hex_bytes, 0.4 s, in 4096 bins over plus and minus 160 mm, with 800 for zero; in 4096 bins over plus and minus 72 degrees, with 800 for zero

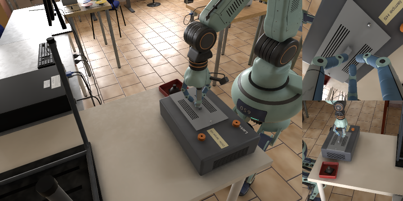R 125 512 580, 1 100 0, -87 1 -49, 19, tips 0 -19 145, 14 8 143, -15 9 144. Base. Camera 664, -6 65 76, 100 9 0

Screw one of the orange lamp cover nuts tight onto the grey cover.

BBBA567F97F77F33C0CB080077983D8AF86D85C74E86E85C800800800
